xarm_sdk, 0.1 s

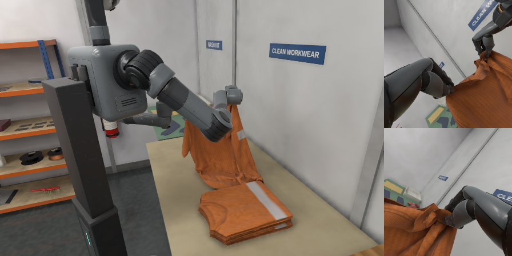R 692 -59 426, 52 45 -73, 54 49 69, 2, tips 15 33 125, 24 50 125, 6 52 126, -13 48 121. L 497 49 421, 72 23 -66, -62 -21 -75, 0, tips 17 -38 124, 24 -50 125, 6 -48 125, -13 -47 121. Base. Camera -320 -872 791, 61 69 -38, 73 -68 -6
right.set_servo_cartesian([692.2, -59.1, 426.3, 136.6, 0.7, 131.5])
right.set_gripper_position(18)
right.move_thumb(14.7, 32.6, 124.6)
right.move_index(23.8, 50.4, 124.9)
right.move_middle(5.6, 51.9, 126.2)
right.move_ring(-12.7, 48.2, 121.5)
left.set_servo_cartesian([497.0, 48.5, 421.5, -131.2, -0.6, -72.1])
left.set_gripper_position(0)
left.move_thumb(17.1, -38.1, 124.2)
left.move_index(23.7, -49.7, 124.7)
left.move_middle(5.6, -48.3, 125.1)
left.move_ring(-12.6, -47.4, 121.1)
base.move(0.0, 0.0, 0.0)

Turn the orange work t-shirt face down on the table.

right.set_servo_cartesian([704.5, -35.9, 403.1, 137.0, 0.6, 131.5])
right.set_gripper_position(0)
right.move_thumb(18.8, 56.0, 116.8)
right.move_index(22.8, 37.6, 120.0)
right.move_middle(5.6, 43.1, 122.0)
right.move_ring(-12.5, 47.7, 120.8)
left.set_servo_cartesian([510.0, 72.3, 396.9, -133.3, -0.3, -71.5])
left.move_thumb(18.9, -59.1, 116.3)
left.move_index(22.7, -37.0, 119.7)
left.move_middle(5.6, -41.5, 121.4)
left.move_ring(-13.1, -48.2, 121.0)
